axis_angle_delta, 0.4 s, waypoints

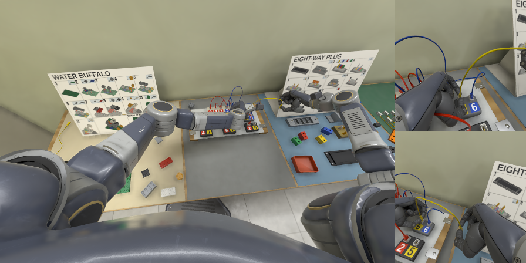R 590 -368 127, 0 46 -89, 98 15 8, 0, tips 17 35 107, 19 55 109, 7 45 63, -10 43 56, -22 42 51. L 591 -223 55, 22 -57 -79, -96 -26 -8, 0, tips 17 -35 106, 19 -55 108, 7 -45 63, -10 -43 56, -22 -42 50. Base. Camera 99 3 671, 49 5 -87, 9 -100 0

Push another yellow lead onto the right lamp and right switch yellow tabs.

right position: 0.0 0.0 0.0; gripper: 0.0; thumb: 0.1 0.8 -0.4; index: 0.2 -0.8 -0.5; middle: 0.0 0.0 0.0; ring: 0.0 0.0 0.0; little: 0.0 0.0 0.0
left position: -0.2 0.0 -1.2; rotation: -0.98 -0.18 -0.03 0.3; gripper: 0.0; thumb: 0.2 -1.7 -0.9; index: 0.3 1.5 -1.0; middle: 0.0 0.0 0.1; ring: 0.0 0.0 0.0; little: 0.1 0.1 0.0
base: 0.0 0.0 0.0
